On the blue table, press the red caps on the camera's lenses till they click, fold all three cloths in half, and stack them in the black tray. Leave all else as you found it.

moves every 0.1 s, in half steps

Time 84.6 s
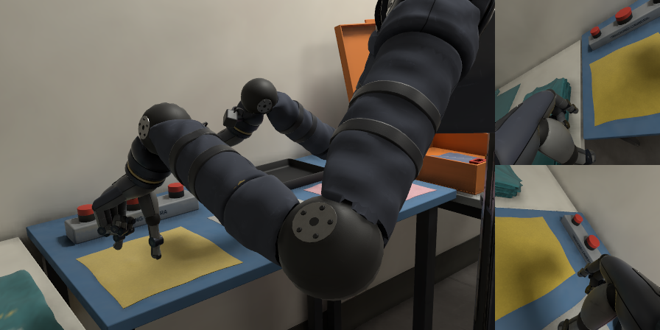C516 R481586502500600500408500540055t515498624i515593627m506543574r490540566l479539560e559577535 L453584433501600499584499446044t515493626i515412628m506457573r490460565l479461559e519553356

R476510474500526500500i500504498 L444512583500522502500t500509499m500500501r500500501l500500501
R476510474500526500500t500505501i500503500 L444512581502522500500
R476510474500526500500t501521501i501488502m500500498r500501498l500500498 L444514581502522500500i500495498
R479516476500524500500t502536498i502471501m500500497r500500497l500500497 L449520576500522502500
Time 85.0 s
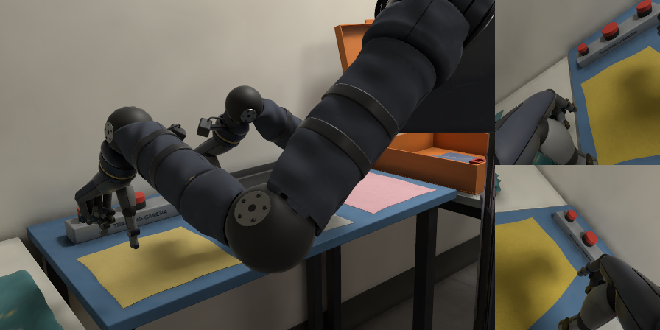C516 R475588497500600500419500558049t515504625i515593627m506543573r490540565l479539559e554577524 L441587451501600499573499432056t515502625i515407627m506457574r490460566l479461560e506555374

R479524478500520500500t502537495i502464498m500500497r500500497l501500497 L455526569500518502500t500485501i500507501m500500499r500500499l500500499
R486536484500514500500t499481499i499515497m500500502r500500502l500500502 L467538548502512502500t501467499i501526501m500500497r500500497l501500497
R492546491500508500500t498484502i497514498m500500502r500500502l500500502 L479548527502508502500t503452493i503542496
R497544495500504500500t499490501i499507498m500500502r500500502 L490546510t500514499i500481497m500500501r500500501l500500501
